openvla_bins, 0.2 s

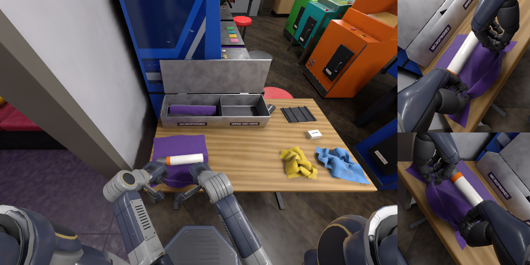R -9 206 648, 0 62 79, -42 -71 56, 0, tips 14 49 120, 20 58 126, 4 52 123, -12 50 121, -28 52 110. L -157 202 650, 0 62 79, -42 71 -56, 0, tips 17 -47 121, 22 -58 126, 5 -54 125, -12 -51 121, -28 -53 110. Base. Head 0 52. Camera 659, 0 -61 -79

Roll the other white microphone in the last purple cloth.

128 131 126 128 128 128 0 128 128 128 128 128 128 128 128 128 128 128 128 128 128 128 128 131 126 128 128 128 0 128 128 128 128 128 128 128 128 128 128 128 128 128 128 128 128 128 128 128 128
